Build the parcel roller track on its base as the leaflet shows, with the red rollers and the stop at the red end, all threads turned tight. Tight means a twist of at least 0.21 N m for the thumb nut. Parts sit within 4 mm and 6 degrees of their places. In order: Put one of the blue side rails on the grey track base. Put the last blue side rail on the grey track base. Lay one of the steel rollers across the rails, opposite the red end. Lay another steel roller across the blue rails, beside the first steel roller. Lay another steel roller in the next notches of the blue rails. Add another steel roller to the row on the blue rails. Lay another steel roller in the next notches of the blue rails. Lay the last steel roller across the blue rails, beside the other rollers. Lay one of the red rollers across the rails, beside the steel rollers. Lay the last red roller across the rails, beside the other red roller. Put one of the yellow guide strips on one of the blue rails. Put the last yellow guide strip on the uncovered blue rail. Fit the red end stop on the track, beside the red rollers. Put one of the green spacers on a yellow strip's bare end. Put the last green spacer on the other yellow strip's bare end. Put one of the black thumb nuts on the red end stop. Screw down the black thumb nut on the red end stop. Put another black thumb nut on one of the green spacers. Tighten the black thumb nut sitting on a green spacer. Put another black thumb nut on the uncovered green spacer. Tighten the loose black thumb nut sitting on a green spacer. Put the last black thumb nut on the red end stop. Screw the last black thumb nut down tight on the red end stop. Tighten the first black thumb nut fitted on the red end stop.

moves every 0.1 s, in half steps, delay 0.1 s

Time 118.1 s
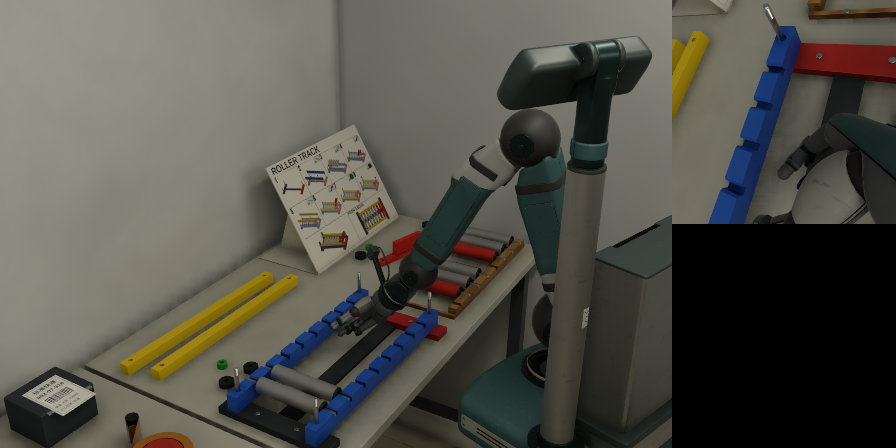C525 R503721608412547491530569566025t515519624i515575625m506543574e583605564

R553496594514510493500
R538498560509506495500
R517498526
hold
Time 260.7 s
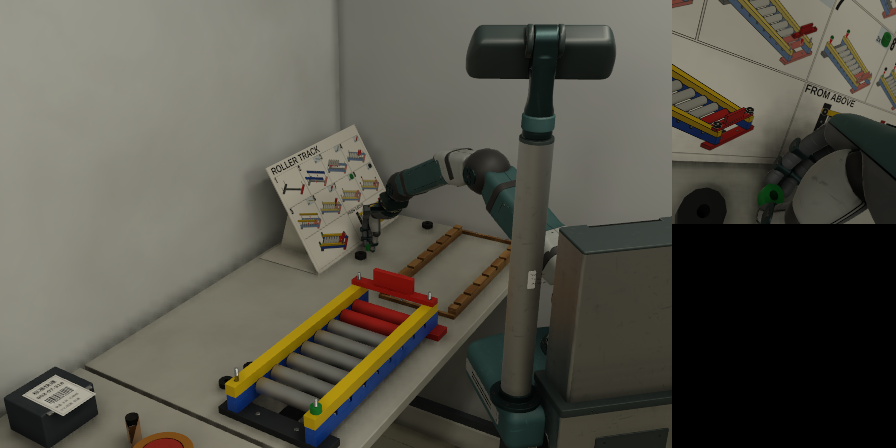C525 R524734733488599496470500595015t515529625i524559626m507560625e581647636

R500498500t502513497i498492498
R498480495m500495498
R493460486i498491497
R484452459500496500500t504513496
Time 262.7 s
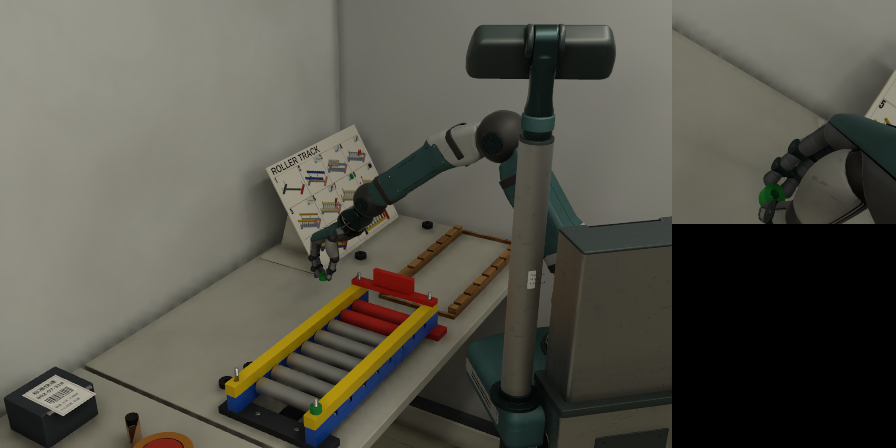C525 R492714654490599491431500572012t514531624i525558626m506559625e579615596

R457488398498480499500
R457488398500480500500
R457486398499480502500
R457488398499480502500
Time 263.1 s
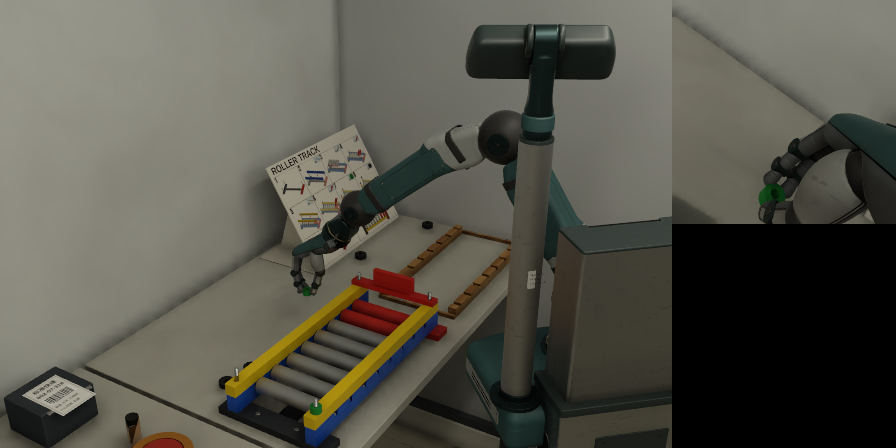C525 R483712633492599490421500561012t515532624i525558626m506559625e578613589

R458488396500480500500
R457488395500478500500
R458488396500480500500t505516495i496487495m501496498
R458488396498480499500
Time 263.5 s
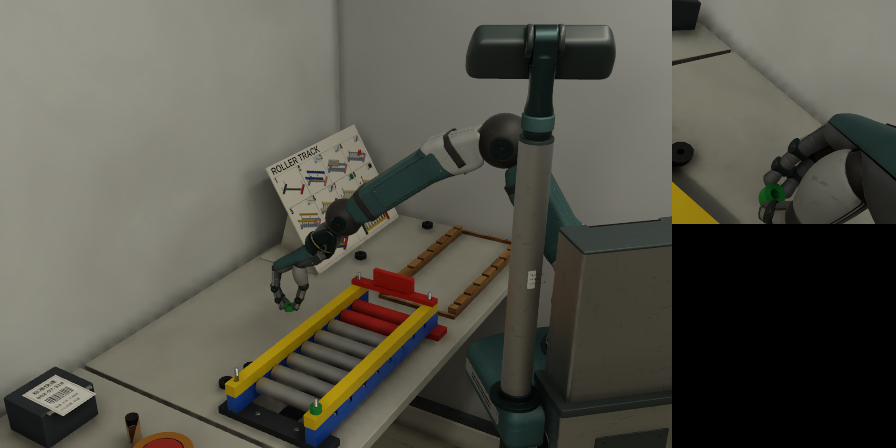C525 R474709611494599489412500547012t515532624i525558626m506559625e576613583

R458488396498480499500
R460488397499480502500
R459488399499480502500
R462490402500482500500
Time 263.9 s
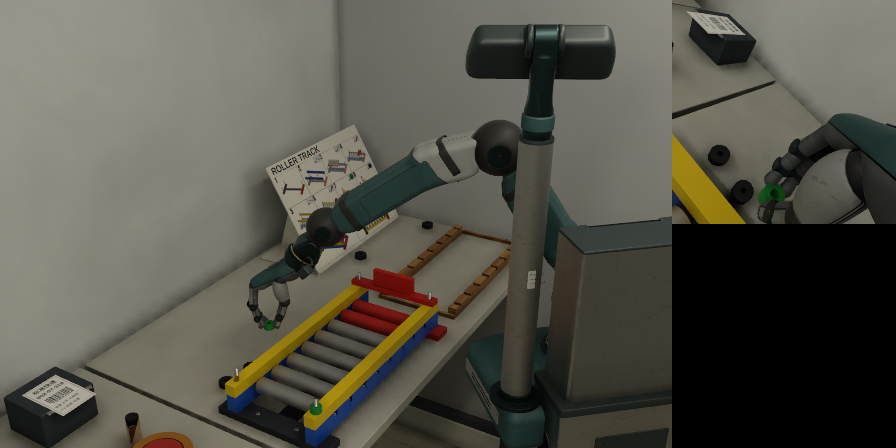C525 R465707589496599488406500533013t515531624i524558626m507559624e573614577

R464492408500484500500
R466494413499486502500
R470496419499486502500
R476504433500488500500
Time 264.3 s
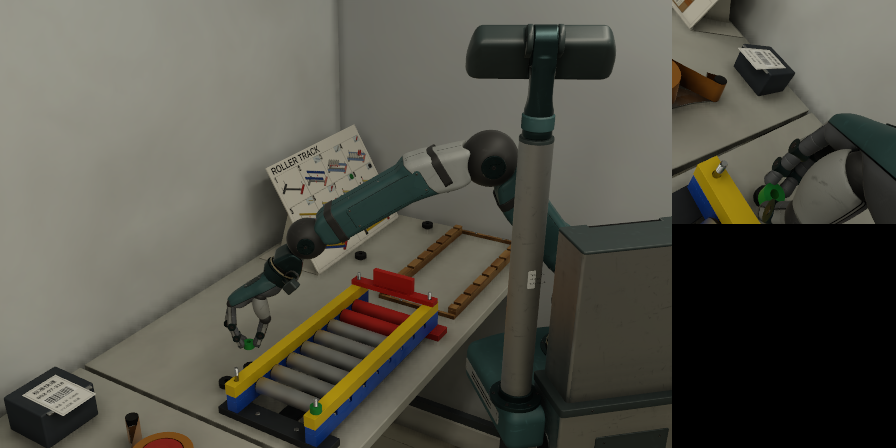C525 R456705570497599487402500521013t515531624i524558626m507559624e567617571

R481508451500492500500
R490508473
hold
R502500496
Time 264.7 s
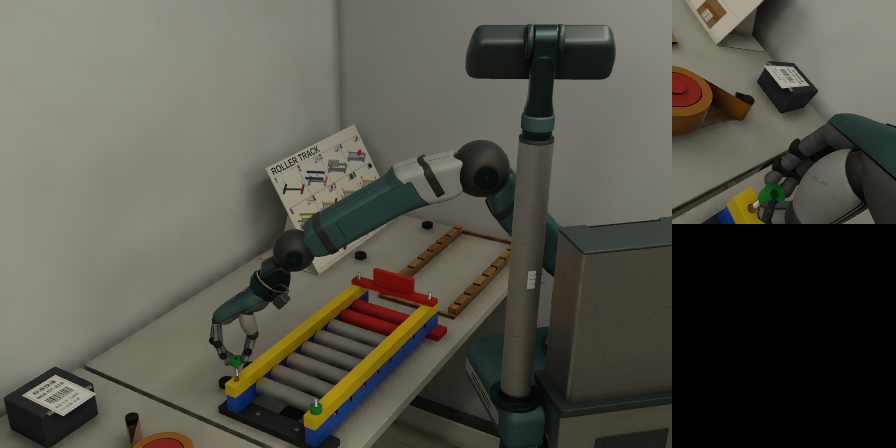C525 R452706559498599487401500514013t515531624i524558626m507559624e563620568

Rt504517495i497486495m500497499
hold
R502506501498502504500
R502514501495504506500
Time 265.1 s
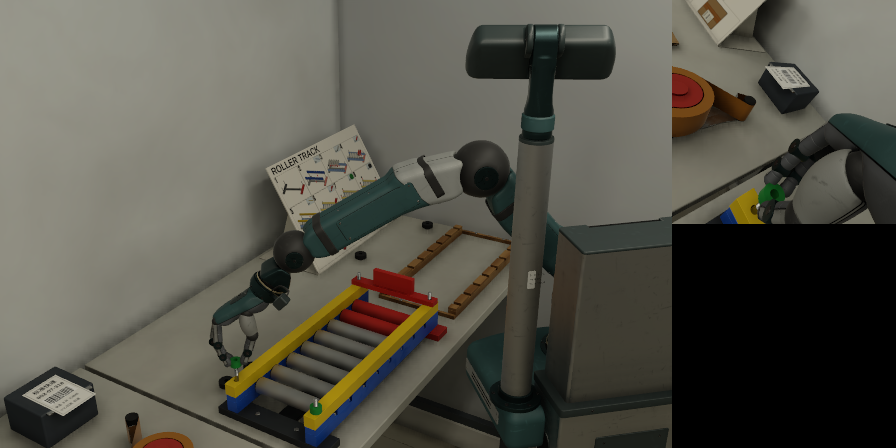C525 R452706559498599487401500514013t515531624i525558626m507560625e564620568

R502514501496504505500
R502512501
R500508500500500500500
hold
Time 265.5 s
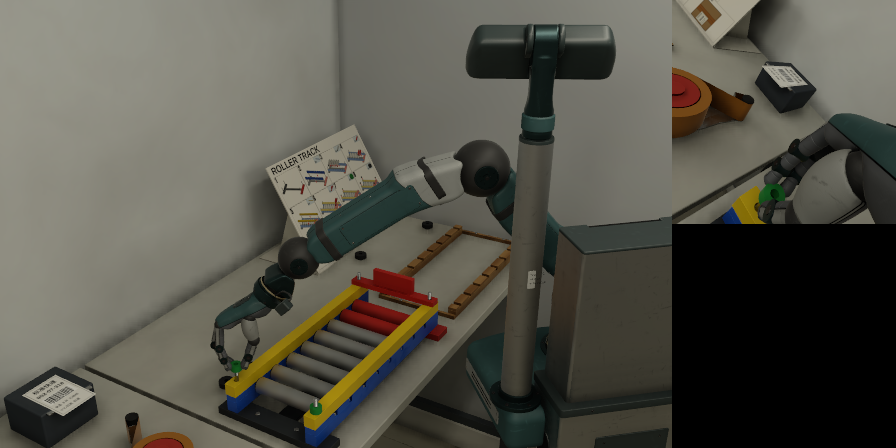C525 R452709559495599485401497517013t515532624i525559626m507560625e564620568

hold
hold
R498508499497502501500
R496514498496504503500
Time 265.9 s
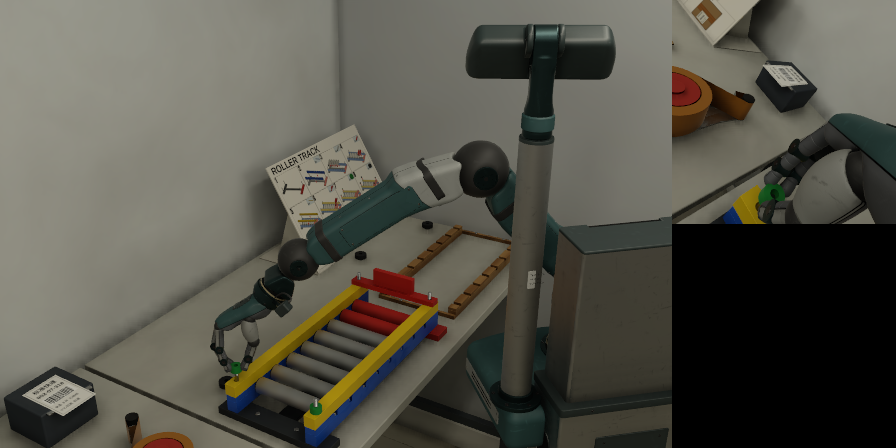C525 R452709559495599485401497517013t515532624i525559626m507560625e563620568

R496512498
R498508499
R504506502
R509504504
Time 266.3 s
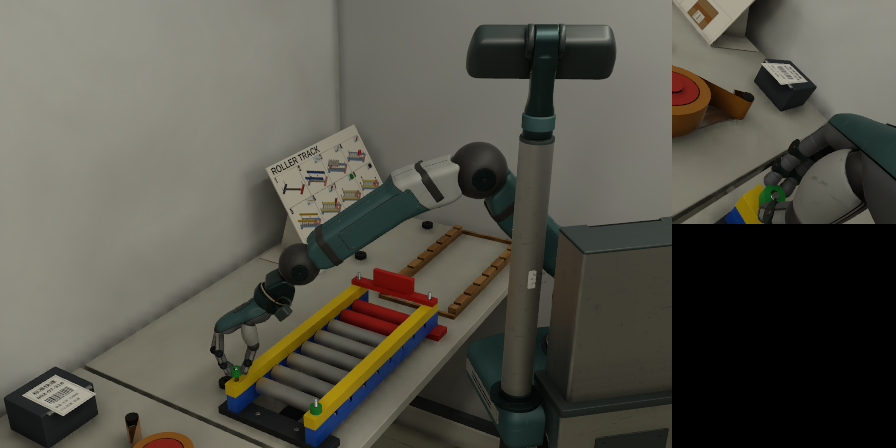C525 R452711559493598484402496519013t515531624i524557626m507559625e562620568

R509502504
R504502502
R498504499
R494504495
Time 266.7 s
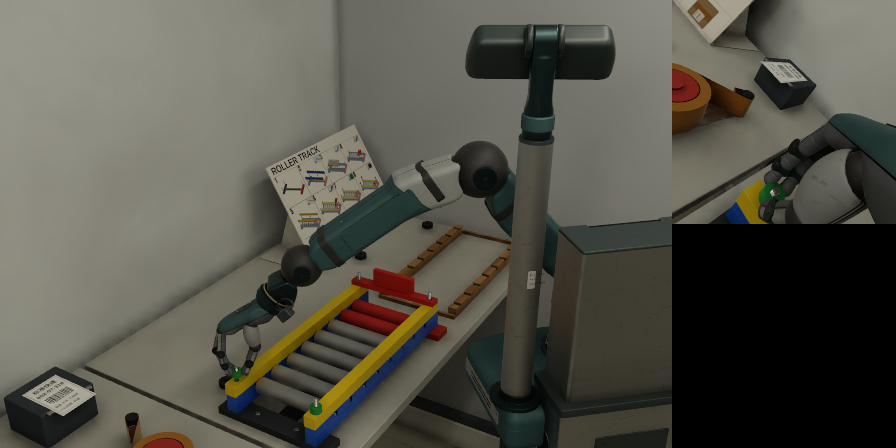C525 R453712559493598484402496519012t515532624i525559626m507560625e563620568

hold
R498500499
R500504500
R502506501
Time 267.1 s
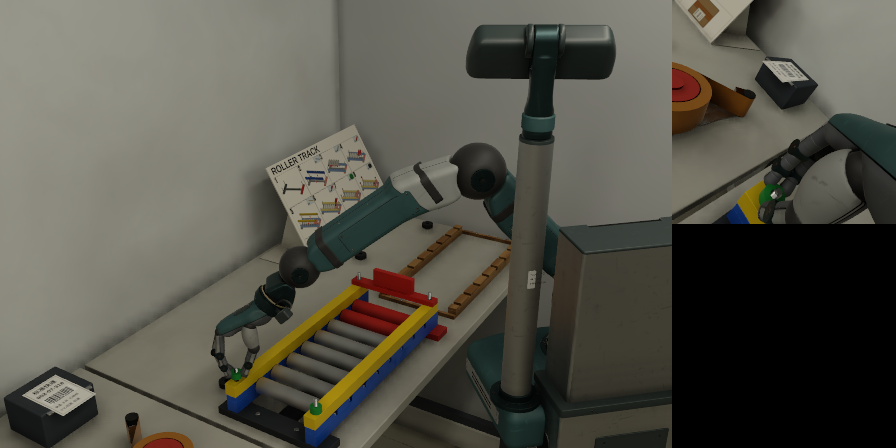C525 R452713559493598484402496519013t515531624i525558626m507560625e562621568

R502508501
R502508501
R502506501
hold
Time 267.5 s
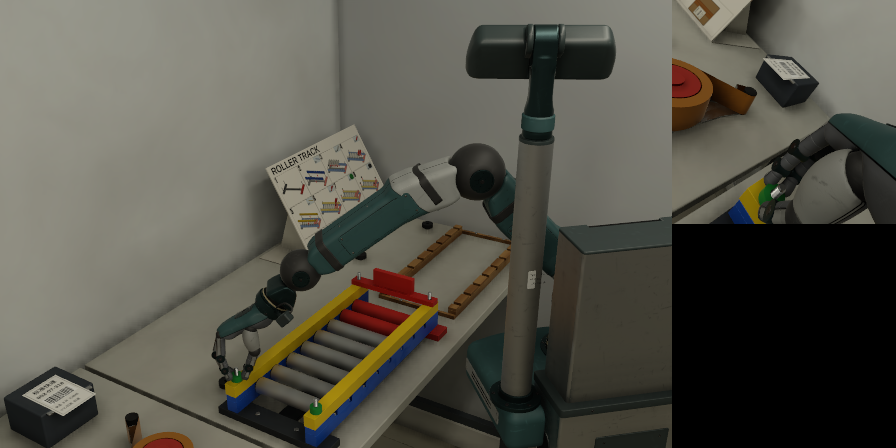C525 R452715559493598484402496519012t515532624i525558626m507560625e562621568

R500500500
hold
Rt504512497i497490496m500498500
Rt501504499i499496499m500499500
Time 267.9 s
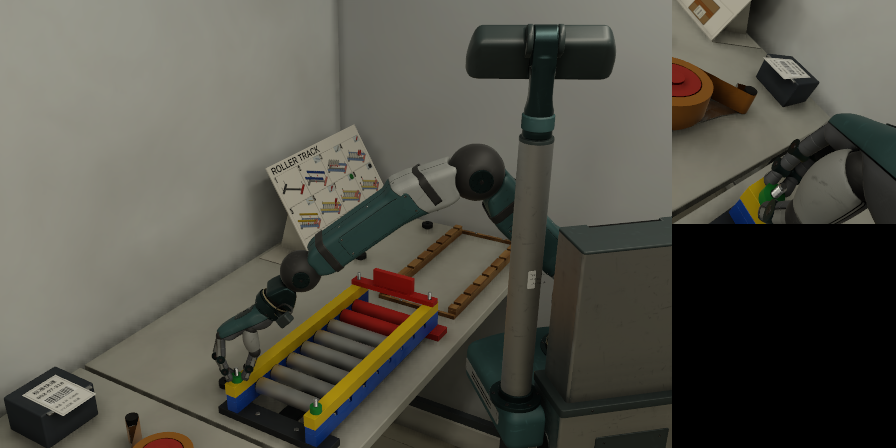C525 R452715559493598484402496519013t515532624i525558626m507560625e562621568

Rt500499500i500501500m500501500
Rt500497500i500503500m500503500
Rt500495500i500505500m500505500
Rt500491500i499512500m500510500
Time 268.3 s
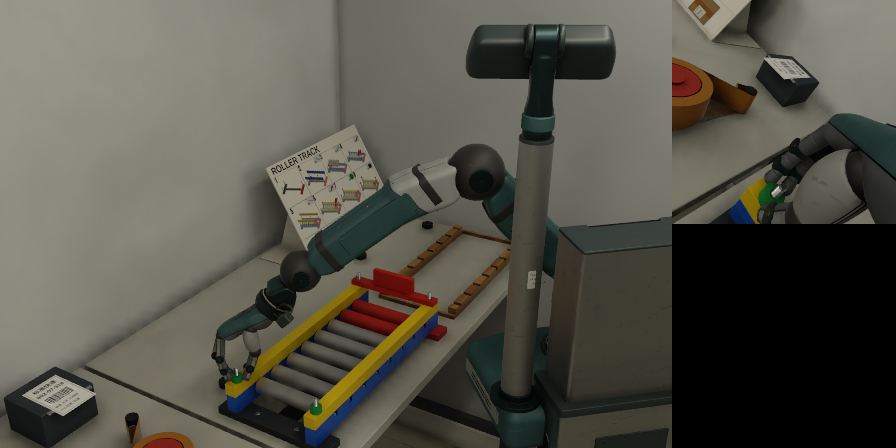C525 R452715559493598484402496519018t515529625i525561626m507562625e562621568

Rt500494500i499510499m500507500
Rt501498500i499505499m500504500
Ri500500499
hold
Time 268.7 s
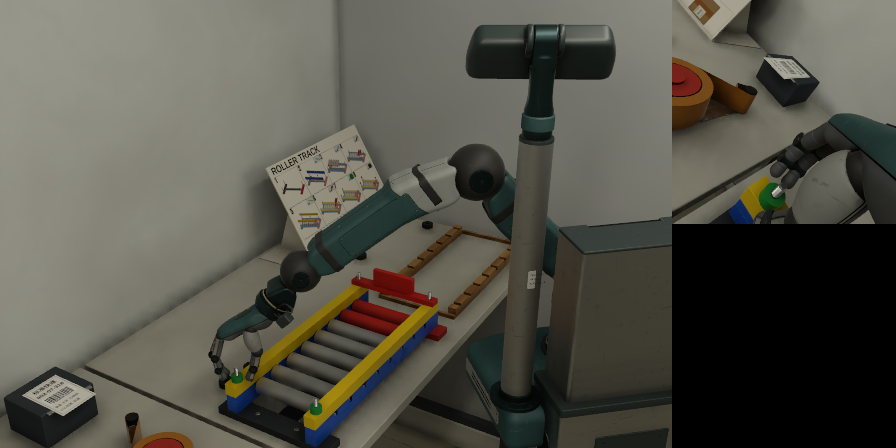C525 R452715559493598484402496519032t515523625i524570625m507570625e562621568

R500496500t500501500
R499480506498504499500
R496466514496508500500
R490476531492516503500
R483498550486526502500
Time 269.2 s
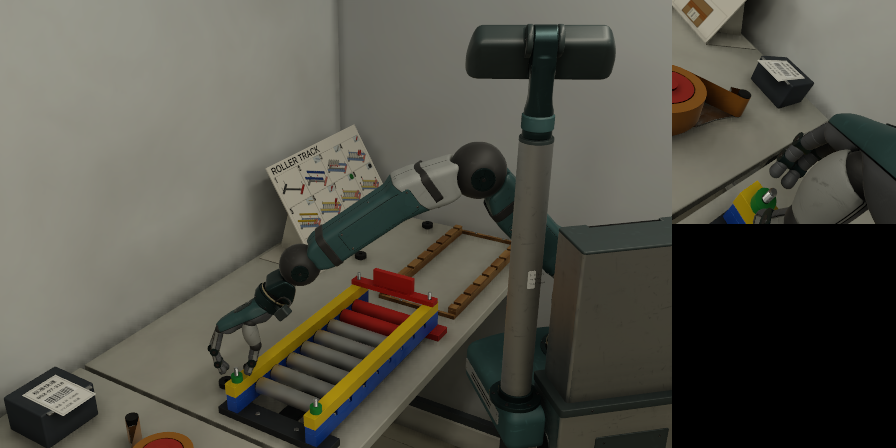C525 R452711560493598482402497522031t515524625i524570625m507570625e563620569

R477514562483530503500
R476520564482532505500
R479534563482530505500
R482550558485526504500
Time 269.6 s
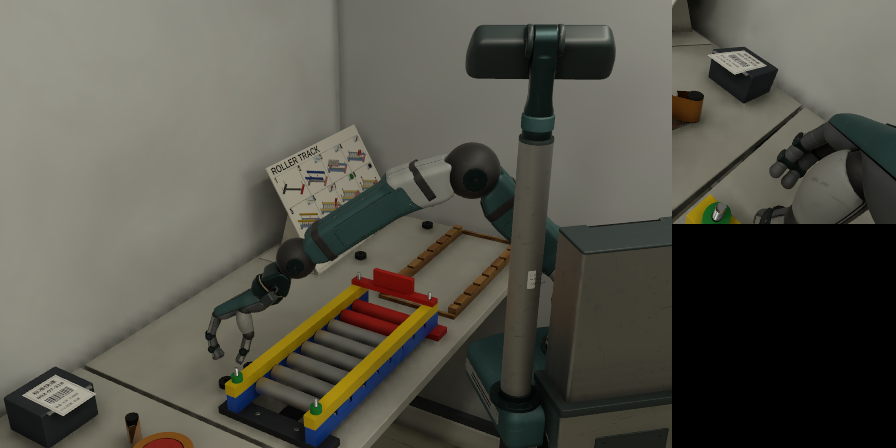C525 R447712572485595473409498542030t515524625i524570625m507570625e560622573

R488558539489518504500
R494552522
R500530509499502502500
hold
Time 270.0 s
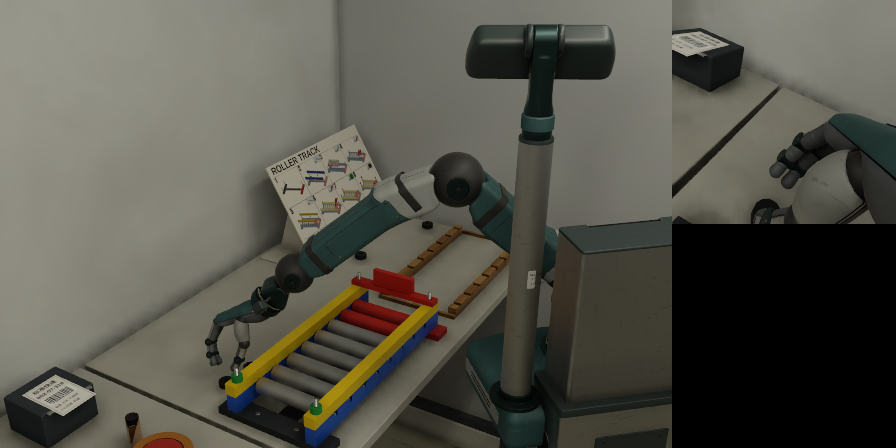C525 R444724580479592468416500555030t515524625i524570625m507570625e554628576

hold
hold
hold
R500500500
R500510500t500495500i500505500m500505500
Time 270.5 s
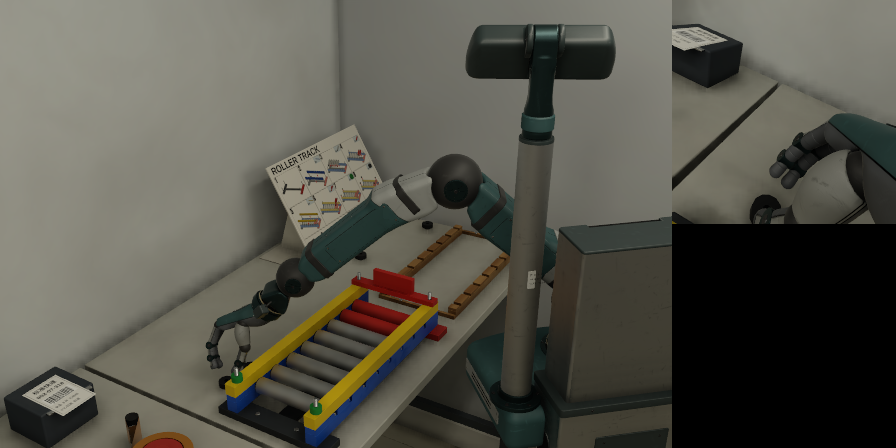C525 R444725581479592468416500555030t515524625i524570625m507570625e554628576

R500530500
R500540500
R500536500
R502526501
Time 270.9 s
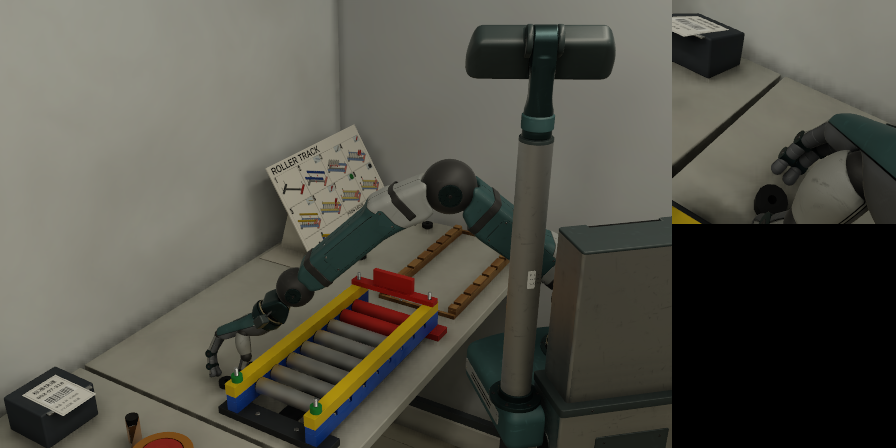C525 R444731581479592468416500555040t515520625i524574625m507574625e552631577

hold
hold
Rt500507500i500495500m499496500
hold
R500502500t500507500i500495500m500495500
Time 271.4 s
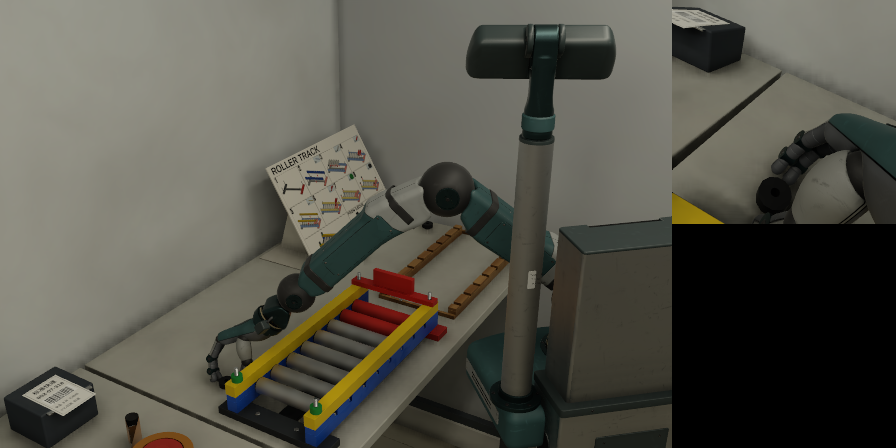C525 R444733581478592468416499555039t515520625i524574625m507574625e551632577

Rt500506500i500495500m500496501
Rt500505500i500495500m500496501
Rt500500499i499500500m500496501
Ri500501500m500495500
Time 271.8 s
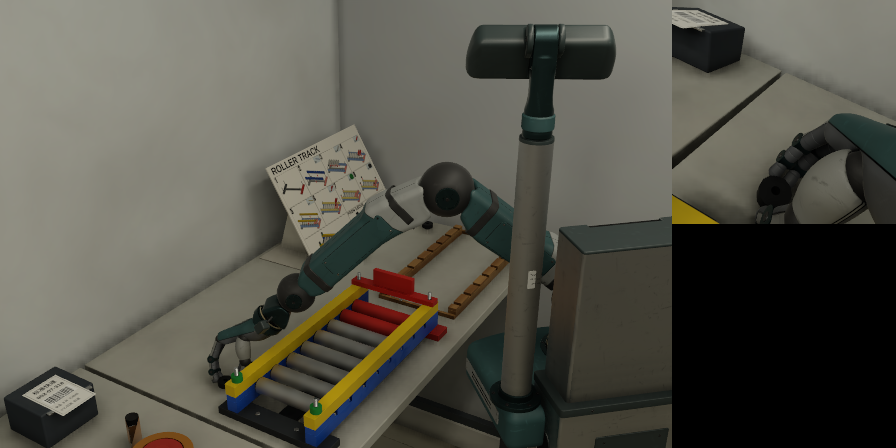C525 R444733581478592468416499555027t515527625i524568626m507569625e551632577

Rt500502499i500498499m500499499
Rt501509498i500495499m499497498
Rt501516497i499492499m499495498
R501498498t501518495i499491498m499493498
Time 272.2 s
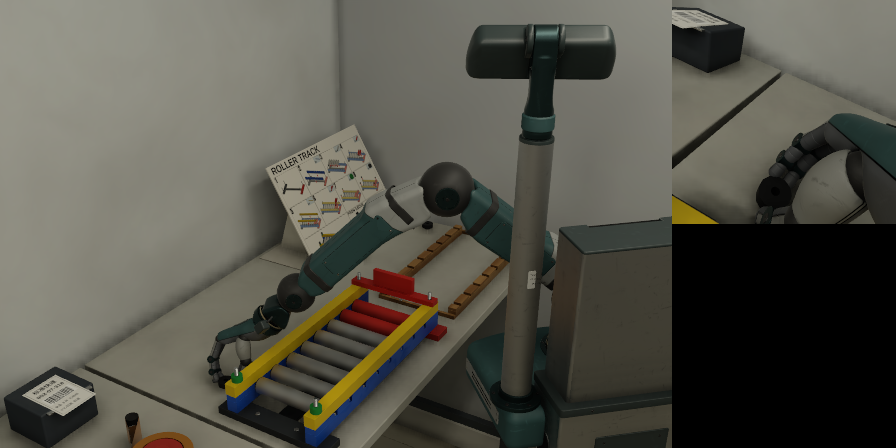C525 R444733581478592468416499555026t515527624i524568625m507568625e551632577

R502480501t501517496
R506458505500502500500t501513497m500494498
R521440521500504500500t501511497i499493498m500495498
R539434538500508500500
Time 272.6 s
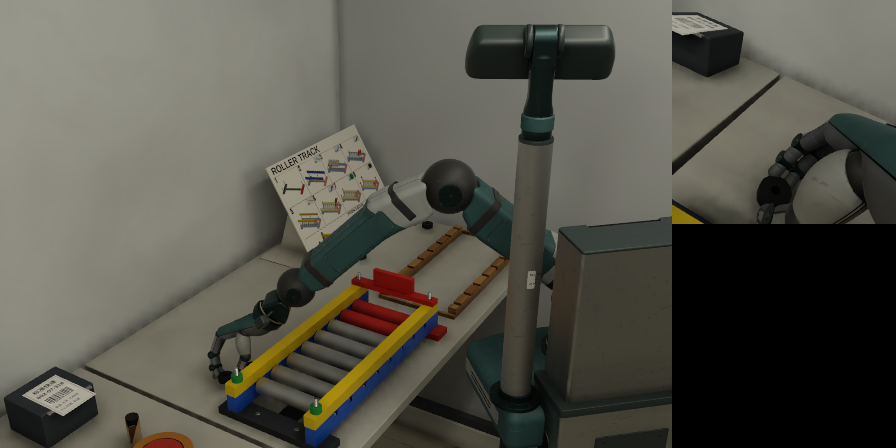C525 R445729581478592468417500555023t515529624i524567625m506567625e553630577

R556442555500512500500m500496499
R565456564500514500500t502513497
R570468571501514498500t502514496i498493498m500495498
R571476574501516498500t502516496i498492498m500494498
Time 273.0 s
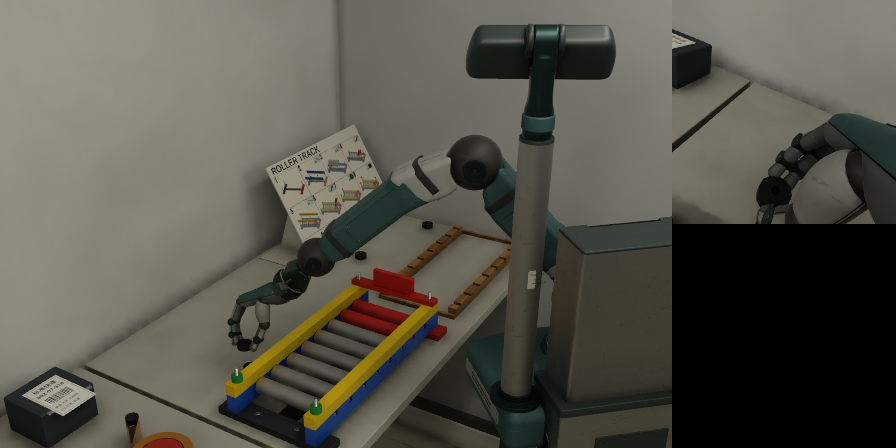C525 R456717592475592470421499562024t515528624i524567625m506567625e564620579

R573480574501516498500i498491498m500493498
R575484575501518498500i499491498
R574484577500518500500
R574484577500518500500
